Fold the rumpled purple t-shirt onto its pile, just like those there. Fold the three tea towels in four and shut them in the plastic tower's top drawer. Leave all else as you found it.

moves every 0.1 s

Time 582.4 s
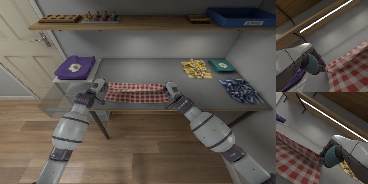C549 R555654398491579560488439578000t520549653i531564655m506562653e627631248 L437653406509579560488561422000t517448653i531439654m505433655e406647243 E500549

R499513481503500500500 L499513485
R499509488 L500509490501500500500
R500503496 L500503497
hold
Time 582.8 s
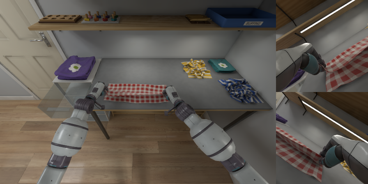C549 R555657393491578562488437577000t520549653i531564655m506562653e625634241 L437656402509578562489563423000t517448653i531439654m505433655e406648238 E500549

hold
hold
hold
R500499500 L500499499
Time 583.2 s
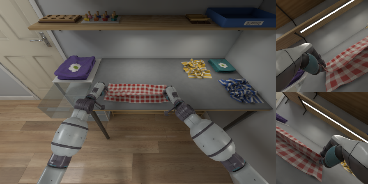C549 R555657392491578562488437577000t520549653i531564655m506562653e625634241 L437656402510578562489563423000t517448653i531439654m505433655e406648237 E500549

R500498500
hold
hold
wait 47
R500503495 L500503495
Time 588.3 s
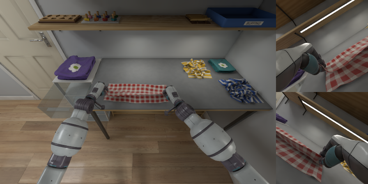C549 R555657392491578562488437577000t520549653i531564655m506562653e625634241 L437656402509578562489563423000t517448653i531439654m505433655e406648237 E500549

R499507491501500500500 L500506491501500500500
R499509489 L499508489
R500508490501500500500 L499507490502500499500
R500508491501500501500 L499508491
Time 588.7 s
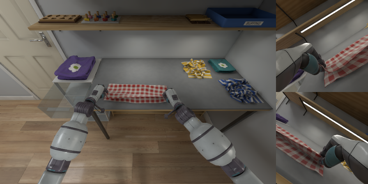C549 R555660389490577563488436576000t520549653i531564655m506562653e623636236 L436659398510577563489564424000t517448653i531439654m505433655e406648233 E500549

R500509491 L499509491
R500505494501500500500 L500505495
L500501498
hold
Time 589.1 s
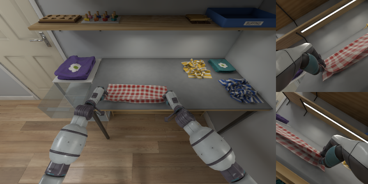C549 R555662386490576564488435575000t520549653i531564655m506562653e621637232 L436661396510576564489564424000t517448653i531439654m505433655e406649230 E500549

hold
hold
R500500500
hold
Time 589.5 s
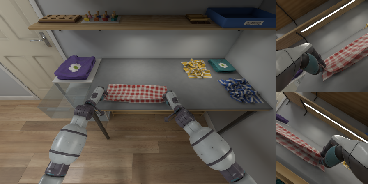C549 R555662386490576564488435575000t520549653i531564655m506562653e621637232 L436661396510577564489564424000t517448653i531439654m505433655e406649230 E500549

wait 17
R500499500
R500498501t505531486i497479490m501494496 L500499501t508471486i497518491m501510494
R500497501t503509495i498498497m500507499 L500498501t505494496i498499499m501498498
R500498501t501489500i498512500m500515501 L500497501t504513500i499490499m501488499
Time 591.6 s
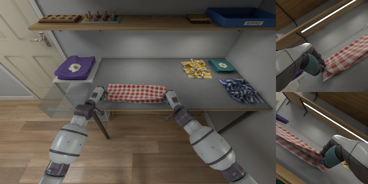C549 R555661386490576564488435575000t520551652i531567655m506566653e622637232 L436661396510577564489564424000t517448652i531437654m505431654e406649230 E500549

R500498501t501484501i498514499m500517502 L500497501t504518501i499480502m501486500
R500498501t502481501i499517499m500514501 L500497501t505520502i499479500m500488501
R500497501t500491500i500509499m500506500 L500498501t501510500i499487500m500495500
Rt500498500i500503500 L500498501t500502500i499497499m500499500
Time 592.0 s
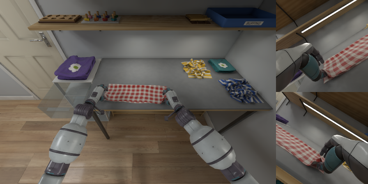C549 R555660387490576564488435575029t521533653i529583654m506582654e622637233 L436659396510577564489564424030t522467653i530417654m506418654e406648230 E500549

Lt500498500i500502500m500501500
R500500500
Rt500501500i500499500 Lt500499500
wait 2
R502499492 L498500492
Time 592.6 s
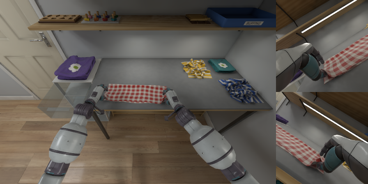C549 R555660387490576564488435575027t521535653i529581654m506582654e622637233 L436659396510577564489564424026t522466653i530419654m506419654e406648231 E500549

R504499485 L495499483
R505499480 L494499478
R505499480e506496482 L494498479
R504499481e506495483 L493500481
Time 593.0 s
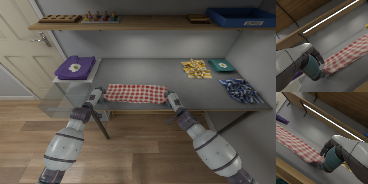C549 R557660380490576564488435575027t521535653i529581654m506582654e625635226 L434659389510577564489564424026t522466653i530419654m506419654e403648223 E500549

R505498484e507495485 L493498482
R507494488498500500500 L492494486498500501500
R509489493496500499500 L491489489496500501500
R510486495495500499500 L490484492496500501500
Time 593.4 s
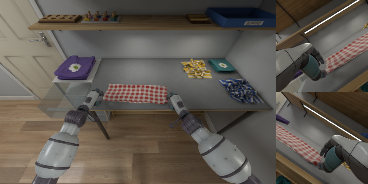C549 R560657374490578562488437577027t521535653i529581654m506582654e631631223 L431656382510578562489563423026t522466653i530419654m506419654e399646217 E500549

R511487496495500499500 L490487491495500501500
R510485496495500500500 L490486491495500501500e488493498
R509486496496500500500 L490486492496500500500e488493498
R506492497497500499500 L493491495497500500500e491495499
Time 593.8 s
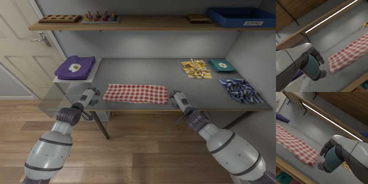C549 R564651372491582557487442581027t521535653i529581654m506582654e640622226 L426650378509582557488558419026t522466653i530419654m506419654e394643216 E500549

hold
R500499500
hold
hold
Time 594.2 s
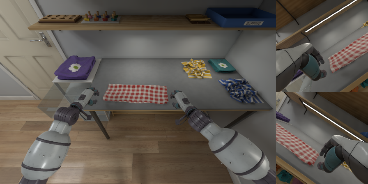C549 R565651372492583556487444582027t521535653i529581654m506582654e642621227 L426650377509583556488556418026t522466653i530419654m506419654e393642216 E500549

R500500500
R500500501499498500500t500496500i500504500m500504500 L508500503499503501500t500504500i500496500m500496500
R500499503498494499500t500492500i500508500m500507500 L521499509497508502500t500507500i500492500m500492500
R501499505496490498500t500490500i500510500m500510500 L530498515496511502500t500510500i500490500m500490500
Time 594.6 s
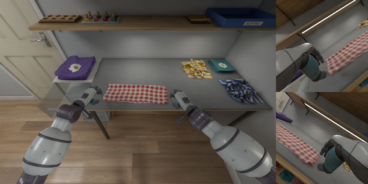C549 R564650372490584554482445582037t521529653i529587654m506587654e645618230 L432649380511584553481554418037t521470653i530413654m506413654e390641221 E500549

R501500505495489498500t500492500i500508500m500508500 L533498517495512502500t500508500i500492500m500492500
R502499505495489499500 L534498517494513502500
R501498504495489499500 L534497516494513502500
R501498504495489498500 L533496516494513502500
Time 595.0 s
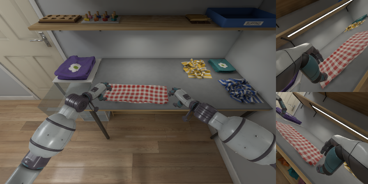C549 R564650374484588546467452581049t521523653i530593654m506593654e655603240 L446649387516589543464546419049t521477653i530407654m506407654e383636238 E500549

R501499504495489498500 L534497516495513502500
R501498505495489499500 L534497516495513502500
R501499505495489499500 L535497516494514502500
R501499504495489499500 L534496517494514502500
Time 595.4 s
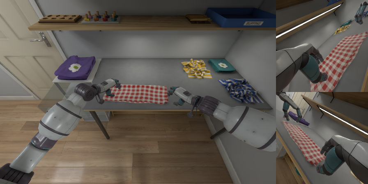C549 R564650375481591537453458578050t521523653i530593654m506593654e661589250 L461648393519592533448538424049t521477653i530407654m506407654e381630256 E500549

R502498504495489498500 L534497517495513502500
R502498505495489498500e506469524 L534498516495513502500e516493541
R501498505495489499500e503475522 L535497515494513502500e519493541
R500500504495490499500e501481520 L536498514495512502500
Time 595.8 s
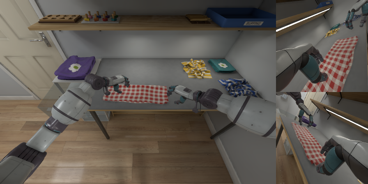C549 R565650377478594528440465572050t521523653i530593654m506593654e664577260 L475647399521595522433530432049t521477653i530407654m506407654e386626274 E500549

R499500505496490498500e499486518 L537499513497510502500
R497500505497490497500e497491517 L537501511498509503500
R497499506498491497500e496493516 L536500510498509503500
R497501505497491497500 L537501509498509503500
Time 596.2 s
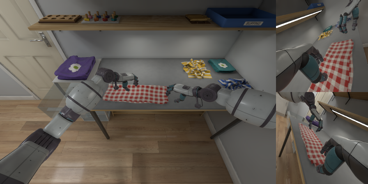C549 R564650379479596521430470565050t521523653i530593654m506593654e663572267 L491648404519597515423524441049t521477653i530407654m506407654e397624289 E500549

R497502505497491497500 L537501509498509504500
R497502505497491497500 L537501510498510504500
R497501505498490497500 L537501510498510503500
R498501505498490497500 L537502509498509503500
